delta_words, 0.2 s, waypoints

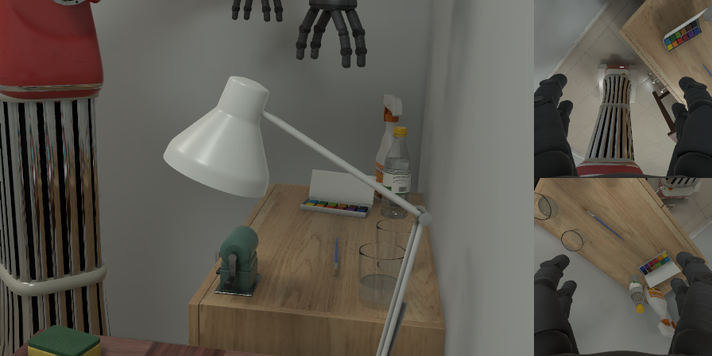R 125 95 1310, -1 100 3, -56 -3 83, 126, tips 18 -71 147, 18 71 147, -18 71 147, -18 -71 147. L -26 29 1742, 0 100 0, 57 0 -82, 126, tips 18 74 147, 18 -74 147, -18 -74 147, -18 74 147. Camera 487, 1 25 97, 100 -2 0

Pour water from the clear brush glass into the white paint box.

R left 1 down 23 away 19 tipaway 9 cw 5 tipleft 3 close 17t500510500i500490500m500490500r500510500 L near 1 tipaway 0
